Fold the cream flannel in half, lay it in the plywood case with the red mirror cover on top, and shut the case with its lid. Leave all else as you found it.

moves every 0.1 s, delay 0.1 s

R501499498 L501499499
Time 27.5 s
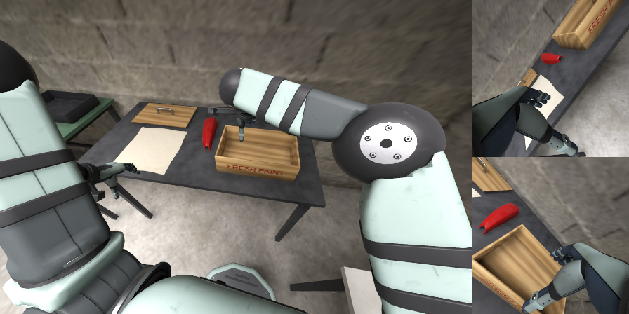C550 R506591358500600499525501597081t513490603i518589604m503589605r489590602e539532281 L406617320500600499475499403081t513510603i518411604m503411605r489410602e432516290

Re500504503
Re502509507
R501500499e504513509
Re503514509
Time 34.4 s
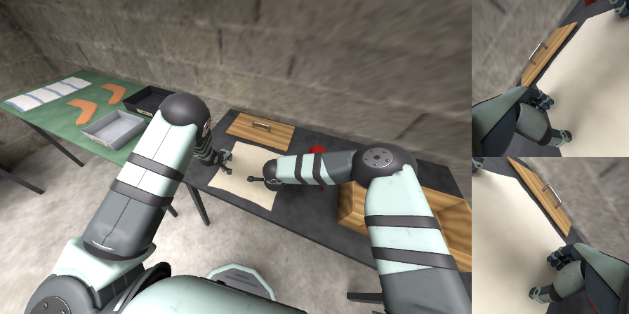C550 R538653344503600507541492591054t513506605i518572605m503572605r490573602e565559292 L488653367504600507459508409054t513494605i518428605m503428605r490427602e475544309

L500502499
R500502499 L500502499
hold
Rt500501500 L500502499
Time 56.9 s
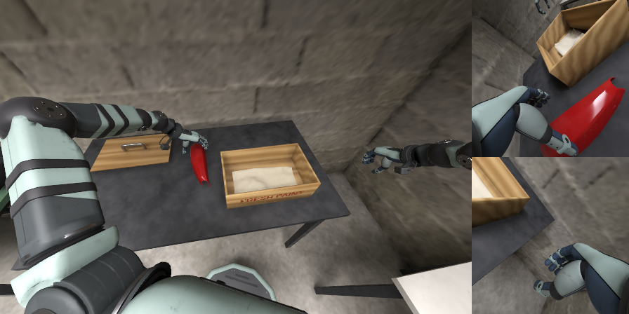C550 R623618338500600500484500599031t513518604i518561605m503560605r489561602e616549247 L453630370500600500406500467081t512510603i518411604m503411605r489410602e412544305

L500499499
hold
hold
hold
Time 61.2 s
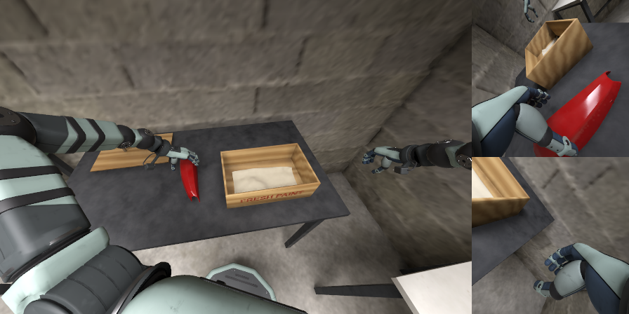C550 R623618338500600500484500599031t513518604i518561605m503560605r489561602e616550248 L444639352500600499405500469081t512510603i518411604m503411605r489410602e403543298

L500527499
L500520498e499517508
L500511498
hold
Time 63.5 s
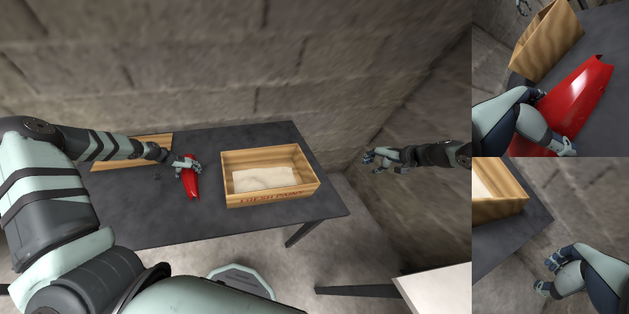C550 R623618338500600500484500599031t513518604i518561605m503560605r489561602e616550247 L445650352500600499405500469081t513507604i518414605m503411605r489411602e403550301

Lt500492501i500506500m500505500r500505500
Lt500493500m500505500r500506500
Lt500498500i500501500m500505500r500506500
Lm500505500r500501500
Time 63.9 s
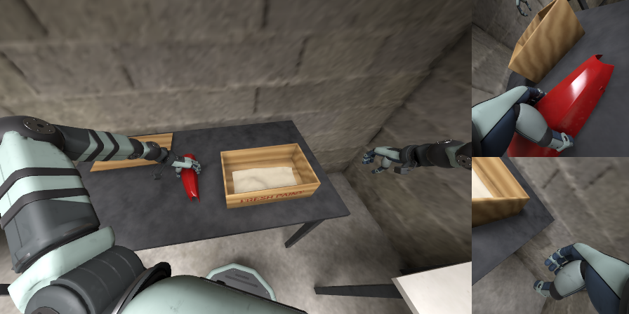C550 R623618338500600500484500599031t513518604i518561605m503560605r489561602e616550247 L444650352500600499405500469069t513500604i518420605m503417605r489417602e403550301

Lt500493501i500505501m500501500r500502500
L499498499t500484500i500510501m500502500r500503501
L499487499t500475499i500514501m500504500
L500473499t500474498i500514500m500506500r501504501
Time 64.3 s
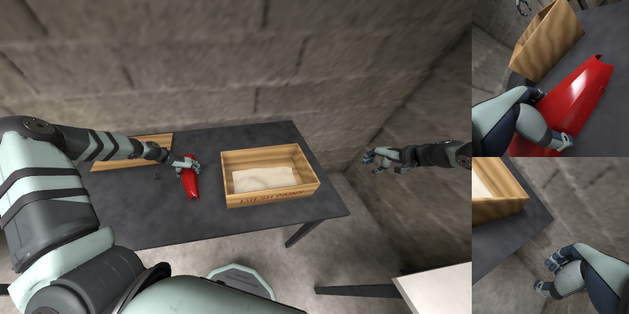C550 R623618338500600500484500599031t513518604i518561605m503560605r489561602e616550247 L444648352500600499405500469067t513499604i518421605m503418605r489418602e402549300

L501463499i499515500m500507500
L502459498500499500500
L505455498500497500500
L509452498500495500500
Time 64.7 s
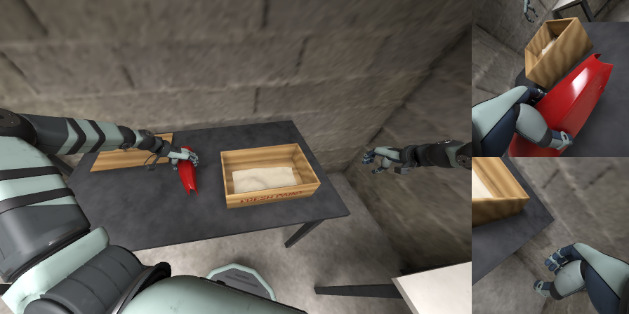C550 R623618338500600500484500599031t513518604i518561605m503560605r489561602e616550247 L446631352500600500405500467066t513499604i517421605m503419605r490418602e402538293

L519457497500491500500
L529466496500486500500
L534479496500483500500
L537491496500482500500e514491504
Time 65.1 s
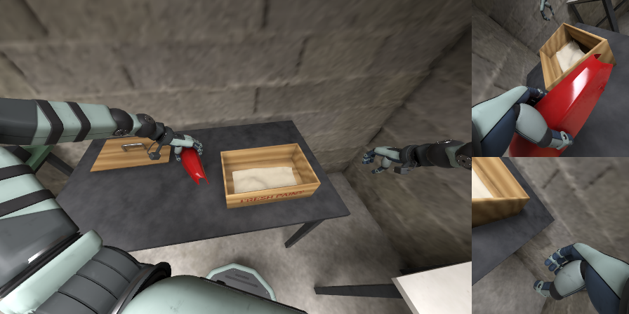C550 R623618338500600500484500599031t513518604i518561605m503560605r489561602e616550248 L457616351500600500414500450066t513499604i517421605m503419605r490418602e405529288

L538498496500482500500
L537499496500481500500
L536499496500481500500
L537499496501482500500
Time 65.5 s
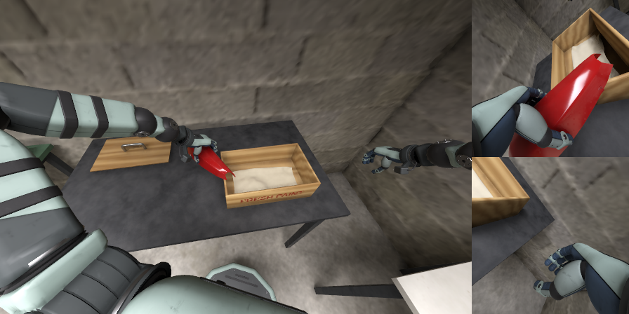C550 R623618338500600500484500599031t513518604i518561605m503560605r489561602e616549247 L474616349500600499431500427066t513499604i517421605m503419605r490418602e416524292

L537499496501482500500
L537499496500481500500
R499499499 L536499496500481500500
L536499496501481500500
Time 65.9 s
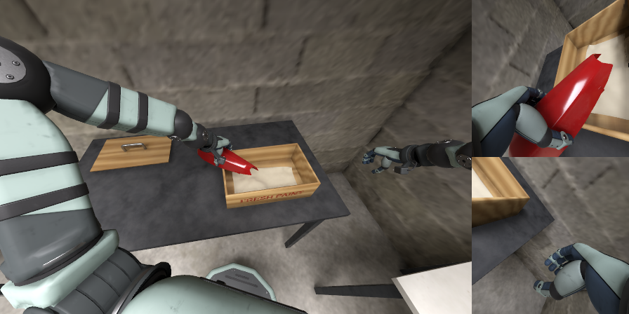C550 R623618338500600500484500599031t513518604i518561605m503560605r489561602e615549247 L491616348500600500454500411066t513499604i517421605m503419605r490418602e437518295

L537499496501481500500
L537498497501481500500
L536498497500481500500
L536499497501481499500
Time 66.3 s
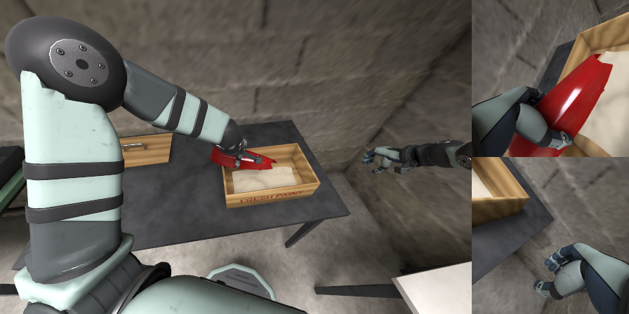C550 R623618338500600500484500599031t513518604i518561605m503560605r489561602e615549247 L507615347499600500481500402066t513499604i517421605m503419605r490418602e461518294

L536499496501481499500
L535498496501482500500
L530499497501484500500
L523499497501488500500e526517500
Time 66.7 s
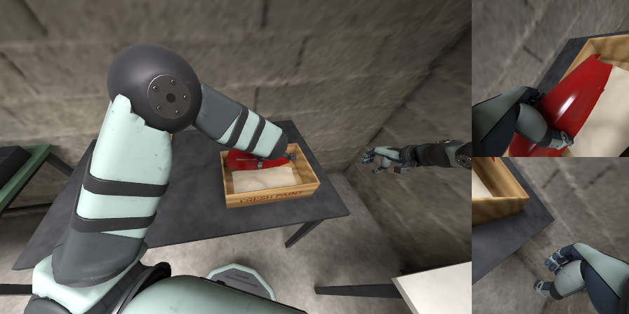C550 R622618338500600500484500599031t513518604i518561605m503560605r489561602e615549247 L523615345500600501509501400066t513499604i517421605m503419605r490418602e480523290

L512499498500494500500
L502499499
Lt499475498i500515500r500503500
hold
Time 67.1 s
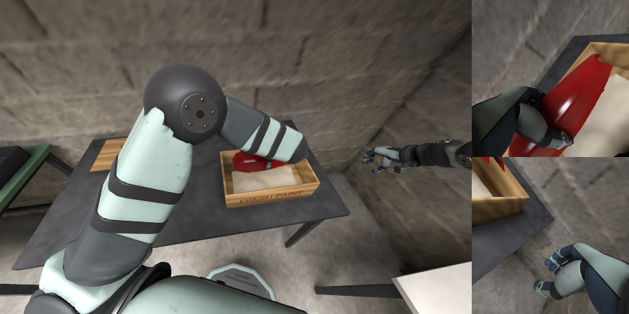C550 R622618338500600500484500599031t513518604i518561605m503560605r489561602e615549247 L526615345499600500514500401066t513499604i517421605m503419605r489418602e483526291

hold
hold
hold
L498499500
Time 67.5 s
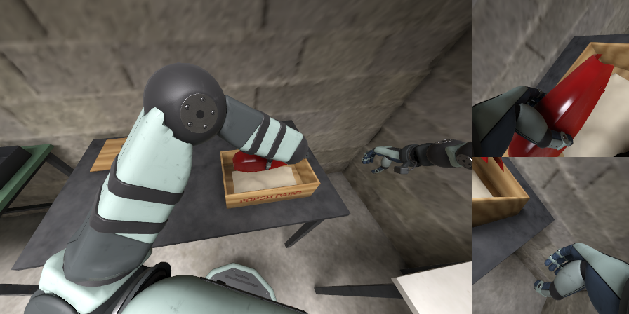C550 R622618338500600500484500599031t513518604i518561605m503560605r489561602e615549247 L526615345499600500514501401066t512499604i518421605m503418605r489417602e483526291

hold
hold
hold
L498511499500499499500
L498524498
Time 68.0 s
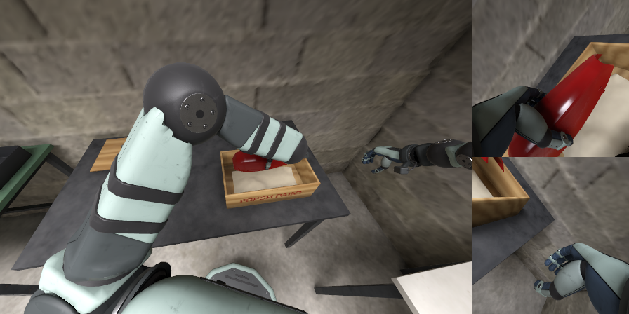C550 R622618338500600500484500599031t513518604i518561605m503560605r489561602e615549247 L526616345500600501514501401066t512499604i518421605m503418605r489417602e483527292

L498532498e506523518
L499534499t501475499i500515501r500504501e504527521
L499536499e504530521
L499536499e503533521
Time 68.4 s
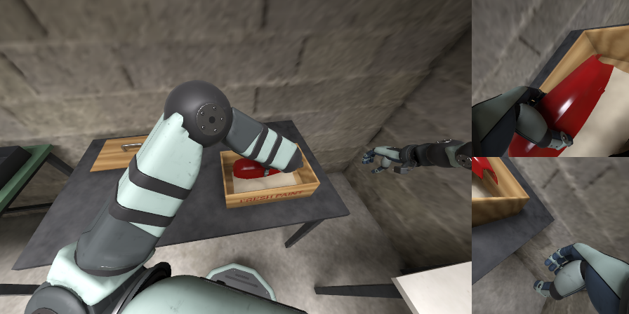C550 R622618338500600500484500599031t513518604i518561605m503560605r489561602e615549247 L526628345500600500515500401066t512499604i518421605m503418605r489417602e485534297

L499533499e500534520
L499528499e499532517
L499522499e500524511
L499514499
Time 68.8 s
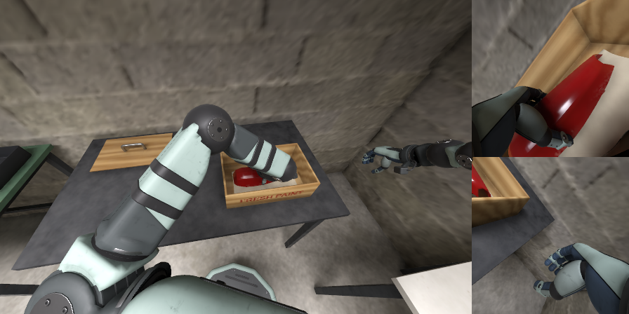C550 R622618338500600500484500599031t513518604i518561605m503560605r489561602e615549247 L526645344500600500515500401066t512499605i518421605m503419605r489417602e485550307

L499507499
L499502498
hold
Lt502475498r500503500
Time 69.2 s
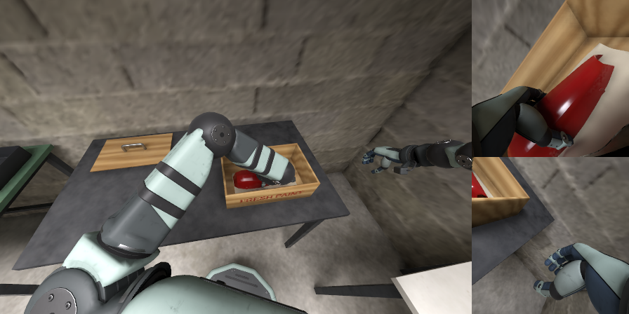C550 R622618338500600500484500599031t513518604i518561605m503560605r489561602e615550248 L526648345500600501515501401066t512499605i518421605m503419605r489417602e486552307

L499499500
hold
hold
hold
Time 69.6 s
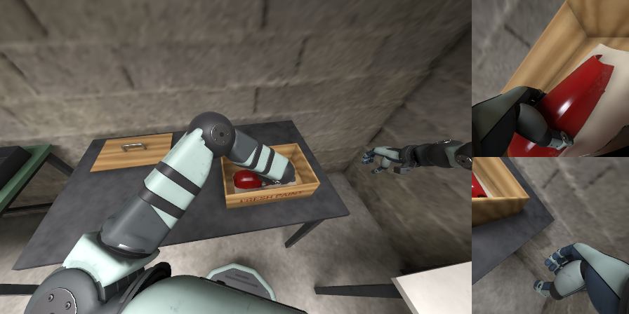C550 R622618338500600500484500599031t513518604i518561605m503560605r489561602e615550247 L526647345500600500515500401066t513499604i518421605m503419605r489417602e486552307

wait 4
Lt502476498i499514500m501506500r500504501
Lt501489500i499507500m500503500r500502500
Lt499500500i501500500m499500500r500499500
Lt499500500i500499500m500499500
Lt500501500m500499500r500499500
Li500499500m500499500r500499500
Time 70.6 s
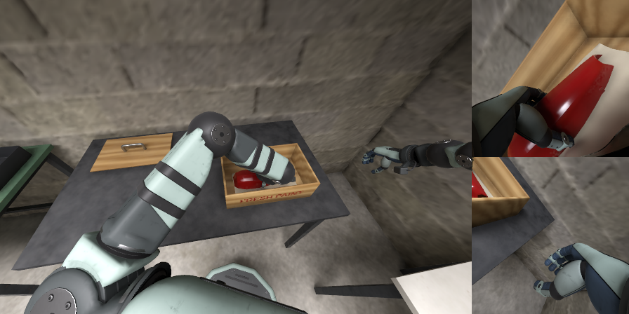C550 R622618338500600500484500599031t513518604i518561605m503560605r489561602e615549247 L526647345500600500515500401070t513501604i518419605m503418605r489416602e486552307

Lt500501500i500499500m500498500r500498500
Lt500505500i500495500m500495500r500495500
Lt500509499i500493500m500494500r500494500
Lt500508499i500494499m500495500
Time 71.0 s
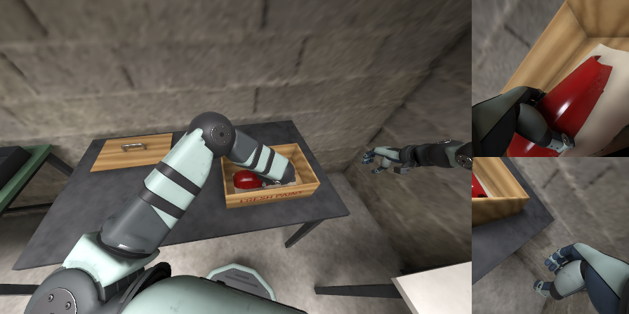C550 R622618338500600500484500599031t513518604i518561605m503560605r489561602e615549247 L526647345500600500515500401077t513504604i518415605m503414605r489413602e486552307

hold
hold
hold
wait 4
L499490499
